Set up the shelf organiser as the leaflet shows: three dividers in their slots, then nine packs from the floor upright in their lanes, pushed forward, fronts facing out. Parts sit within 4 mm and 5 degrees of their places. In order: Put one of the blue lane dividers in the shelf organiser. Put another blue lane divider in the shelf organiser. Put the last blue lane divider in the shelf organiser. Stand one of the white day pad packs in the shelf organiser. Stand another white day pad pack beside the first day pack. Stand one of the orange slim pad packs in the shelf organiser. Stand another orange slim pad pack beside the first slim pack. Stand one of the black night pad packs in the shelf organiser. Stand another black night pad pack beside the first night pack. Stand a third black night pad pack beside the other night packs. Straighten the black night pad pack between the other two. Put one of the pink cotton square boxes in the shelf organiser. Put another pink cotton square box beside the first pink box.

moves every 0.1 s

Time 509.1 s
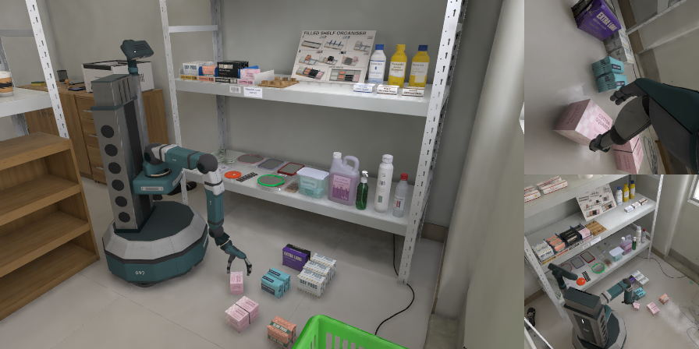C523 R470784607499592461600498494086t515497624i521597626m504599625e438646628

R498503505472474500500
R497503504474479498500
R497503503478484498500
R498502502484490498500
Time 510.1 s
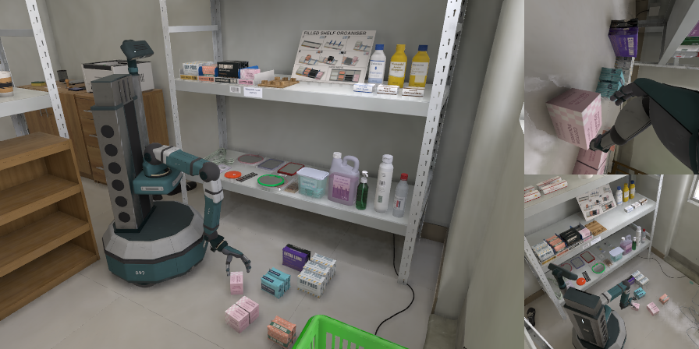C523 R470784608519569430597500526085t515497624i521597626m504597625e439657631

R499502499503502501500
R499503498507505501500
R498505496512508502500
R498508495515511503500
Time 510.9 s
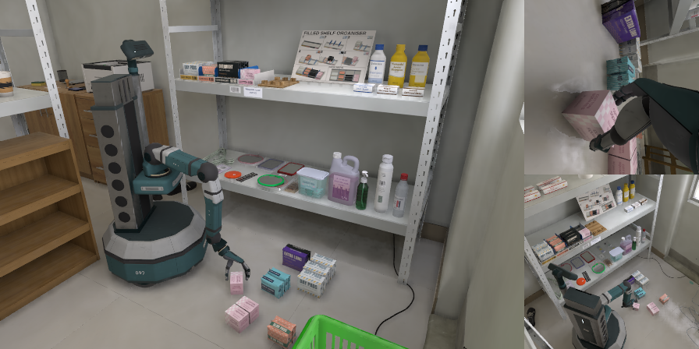C523 R467793606502586449600500506085t515497624i521597626m504597625e437657628

R500511500501501500500
R500507500t500507500i500495500m500494500
Rt500513500i500489500m500488500
Ri500489500m500488500
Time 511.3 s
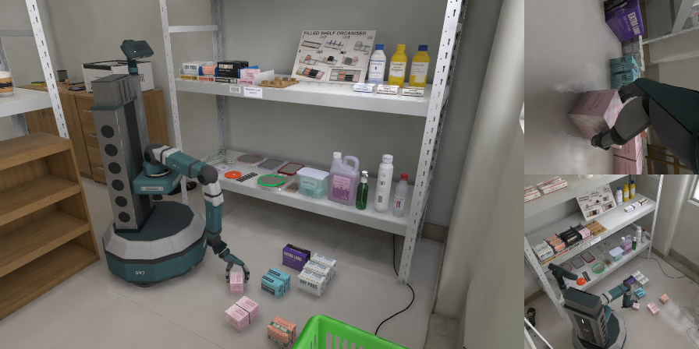C523 R467796606502586450600500505069t515505624i521590626m504589626e437660628

Rt500505500i500496500m500495500
Rt500503500i500496500m500497500
Rt500504500i500499500
Rt500502500i500497500
Rt500504500m500498500
Rt500508500i500496500m500496500
Rt500509500i500496500
Ri500496500
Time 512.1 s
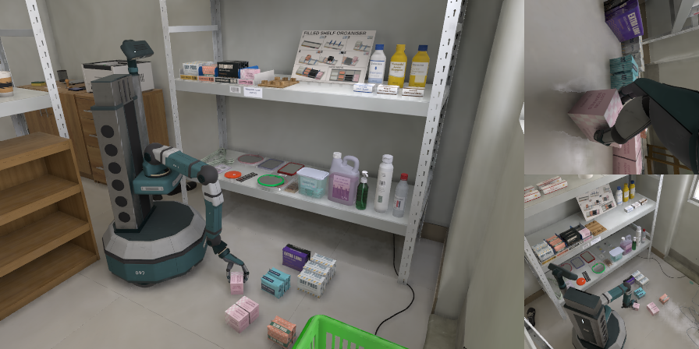C523 R467796606502586449600500505057t515511624i521584626m504584626e437660628

R500500500503503500500t500506500
R501500499506506500500t500504500i500498500
R501499498510510499500t500502500
R501499498513513499500
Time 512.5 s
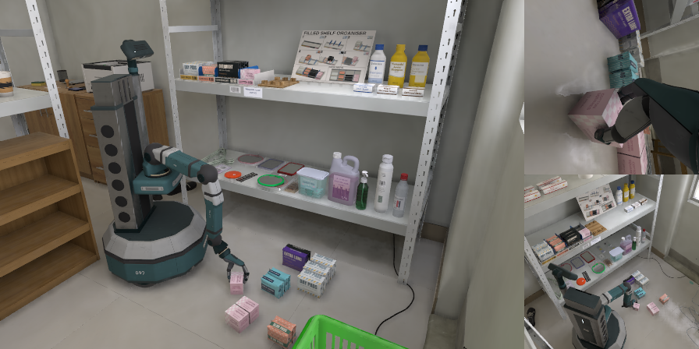C523 R468796606499590457600499497055t515513625i521583626m504583626e437658627

R501499498511512499500t500501500i500499500
R500499499507508500500
R500499500502502500500t500499500i500501500m500500499
R500500500499498501500t500496500i500503500m500503500
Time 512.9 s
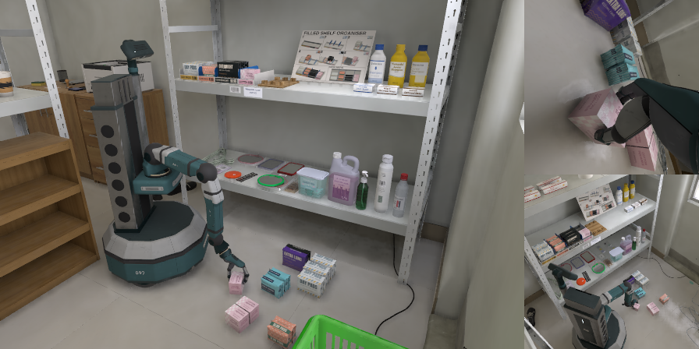C523 R468795606495594467599500485056t515512625i521583626m504583626e436657626

Rt500494500i500504500m500505500
R500500500499499500500i500504500
hold
hold
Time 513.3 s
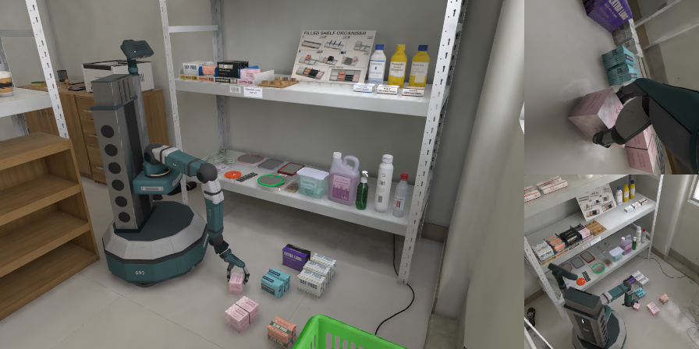C523 R468796606495594466599500487066t515506625i521588626m504587625e437657627

hold
Rt500504500i500497500m500495500
hold
Ri500497500m500495500
Rt500504500i500496500m500496500
Rt500504500i500496500
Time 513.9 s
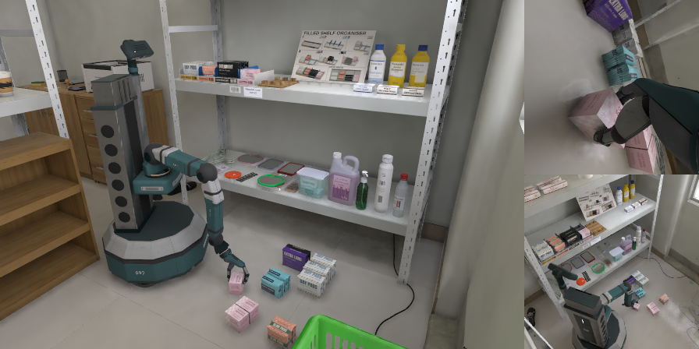C523 R468796606495594466599500487057t515510625i521583626m504582626e437657627

Ri500496500
Ri500499500
Rt501508499i500496499m500496499
hold
Rt501508499m500496499
Rt500508500i500495500m500495500
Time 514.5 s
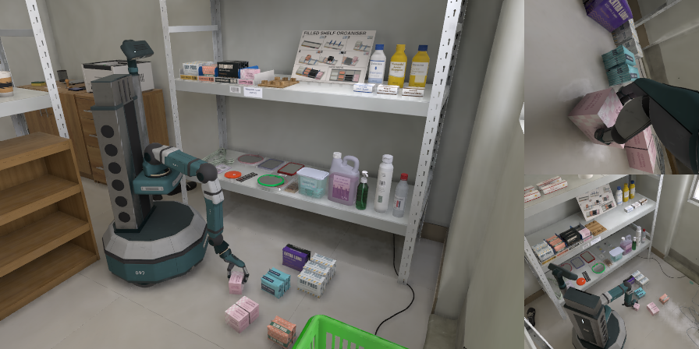C523 R468796606495594466599500487052t516513624i521581625m504581625e437657627

hold
Rt500505500i500496500
Rt500503500i500498500
R500498500
R500494500t500502500i500499500e500494500
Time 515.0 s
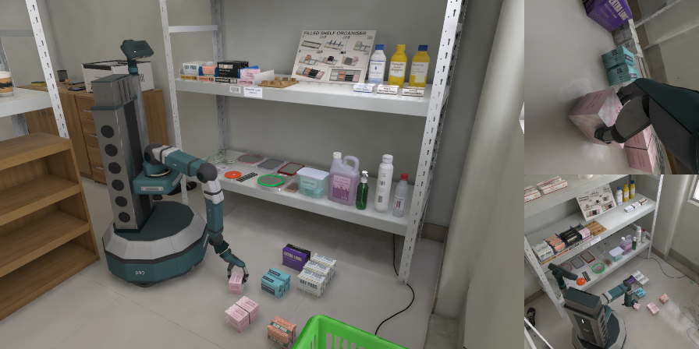C523 R468795606495594466599500487050t516514625i521580625m504579626e437657627

R500490500e500490500
R500486500t499502500e500487500
R500483500e500483500
R500480500t499502500m500498500e500480500
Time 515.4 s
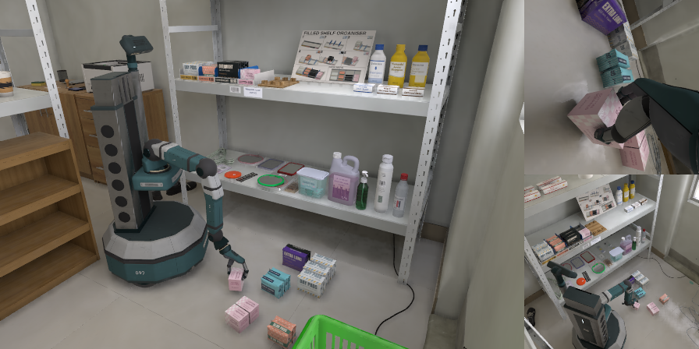C523 R468788606495594466599500487051t515513625i521580625m504579626e437651627

R500477500e500476500
R500473500t500502500e500473500
R500474500i501500500e500474500
R500476500e500476500
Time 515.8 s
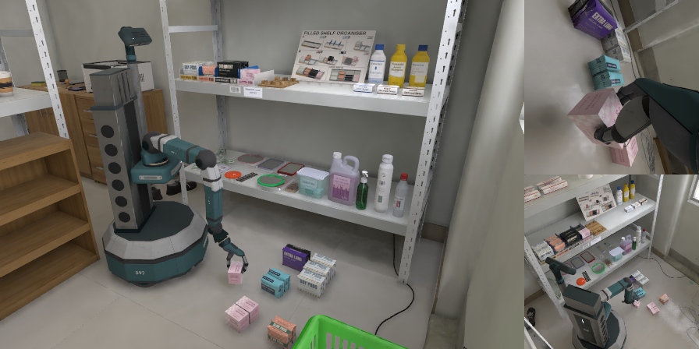C523 R468778606495594466599500487051t515513625i521580625m504579626e437640627

R500477500e500477500
R500477500e500477500
R500478500i499500500e500478500
R500478500e500478500
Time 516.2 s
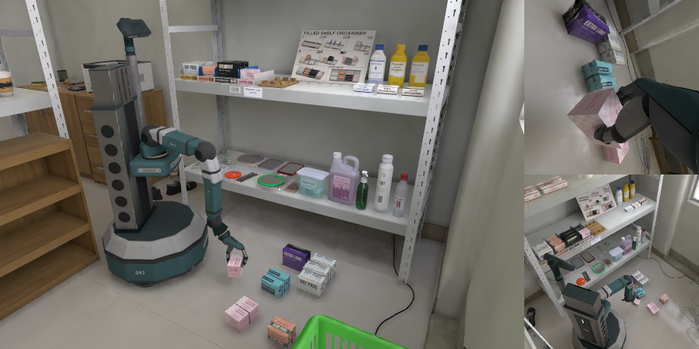C523 R468768606495594466599500487051t516513625i521580625m504579626e437630627

R500479500e500479500
R500480500e500480500
R500481500e500481500
R500480500e500480500
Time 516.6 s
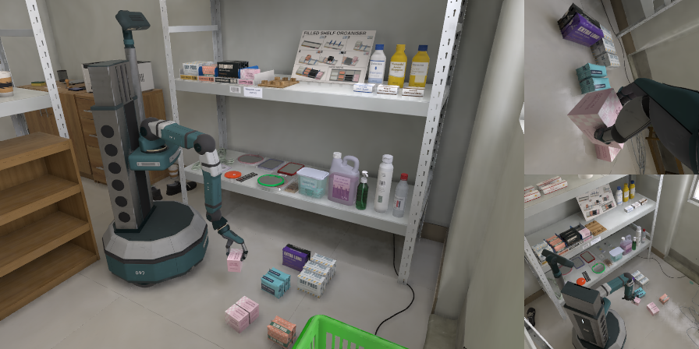C523 R468759606495594466599500487051t516513625i521580625m504579626e437622627

R500480500e500480500
R500480500e500480500
R500481500e500481500
R500482500e500482500
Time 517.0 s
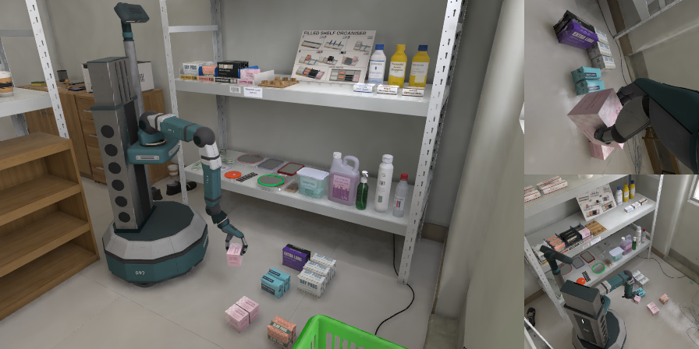C523 R468751606495594466599500487051t516513625i521580625m504579626e437613627

R500484500e500484500
R500485500e500484500
R500484500e500484500
R500484500e500485501
